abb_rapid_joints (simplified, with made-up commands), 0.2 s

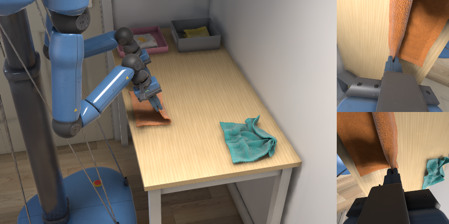R joints -35 -18 132 -14 -94 -58, 359 -84 86, 41 0 -91, 91 0 41, 5. L joints -22 -23 135 -9 -90 -70, 359 138 86, 41 0 -91, -91 1 -41, 5. Torso joints 667. Base. Camera 109 -1451 1093, 17 79 -60, 98 -21 0
T_ROB_R: MoveAbsJ [-35.4,-18.0,132.0,-14.0,-93.7,-58.0], v10, fine, tool0;
T_ROB_R: g_MoveTo 4.5;
T_ROB_L: MoveAbsJ [-22.2,-22.5,135.2,-8.7,-90.1,-70.3], v10, fine, tool0;
T_ROB_L: g_MoveTo 4.6;
Set_torso [666.8];
Set_base [0.0,0.0,0.0];

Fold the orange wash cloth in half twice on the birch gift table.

T_ROB_R: MoveAbsJ [-39.5,-22.8,132.4,-17.0,-87.7,-53.0], v150, fine, tool0;
T_ROB_R: g_MoveTo 5.4;
T_ROB_L: MoveAbsJ [-25.7,-28.4,135.7,-11.3,-82.1,-65.9], v150, fine, tool0;
T_ROB_L: g_MoveTo 5.7;
Set_base [0.0,0.1,0.0];
